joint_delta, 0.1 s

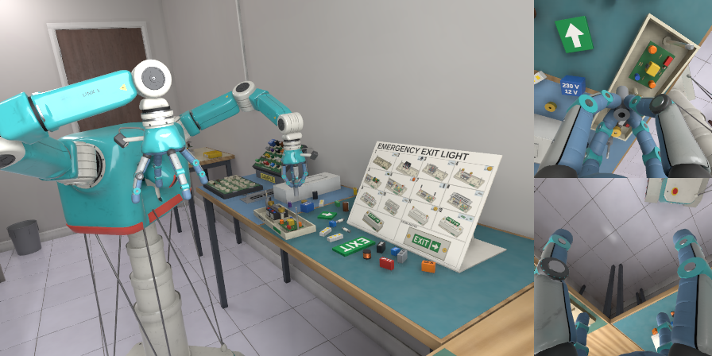R joints 96 95 -69 111 114 -101 -10, 383 -395 311, 0 1 -100, 64 77 1, 126, tips 0 -73 123, 72 0 123, 0 72 123, -72 0 123. L joints 109 44 -110 82 -62 67 -22, 531 173 147, -1 0 -100, 33 -94 0, 11, tips 0 11 122, 12 0 123, 0 -14 122, -12 0 123. Torso joints 377. Base. Camera 755 -1018 486, -26 94 -25, 97 23 -11

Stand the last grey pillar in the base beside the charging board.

L496411532423508527471489t500492495i484498491m500517491r517498491 B500500500
